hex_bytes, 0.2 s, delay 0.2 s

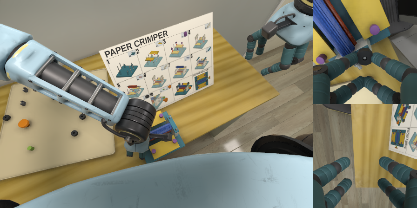R 273 296 275, 0 100 0, -45 0 89, 40, tips 19 -28 131, 19 28 131, -19 28 131, -19 -28 132. L -60 504 108, -9 100 0, -8 0 -100, 15, tips 20 15 130, 19 -16 131, -19 -5 126, -19 4 126. Base. Head -13 63. Camera 601, 0 89 45, 100 0 0

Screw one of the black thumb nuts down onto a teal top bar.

800800800800800800A5480080080080080080080080080080080080080A7E380982C80E9D5FF4800800800800800800800800800800800800800800800800800
